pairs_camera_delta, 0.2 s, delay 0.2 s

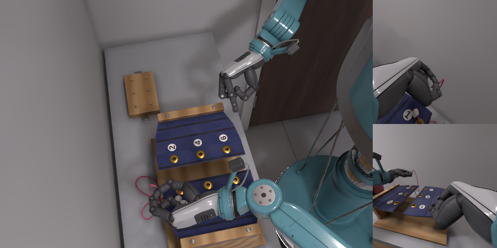R 120 -41 901, -1 97 23, -99 1 -12, 0, tips 21 44 80, 17 47 124, 6 44 74. L -64 138 764, -76 -36 55, 61 -69 39, 0, tips 17 -38 107, 20 -50 108, 7 -45 62. Base. Camera 1674, -3 -52 -85

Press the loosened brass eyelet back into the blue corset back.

R: position x=-29 y=+20 z=-23 rotation rx=+16.4 ry=-3.6 rz=-4.1 thumb thumb_x=+0 thumb_y=+0 thumb_z=+0 index index_x=+0 index_y=+1 index_z=+1 middle middle_x=+0 middle_y=+0 middle_z=+0 | L: position x=+0 y=+0 z=+0 rotation rx=+0.0 ry=+0.0 rz=+0.0 grip=+1 thumb thumb_x=+0 thumb_y=-8 thumb_z=-4 index index_x=+2 index_y=+11 index_z=-8 middle middle_x=+0 middle_y=+0 middle_z=+1 | base forward=+0 left=+0 turn_left=+0.0
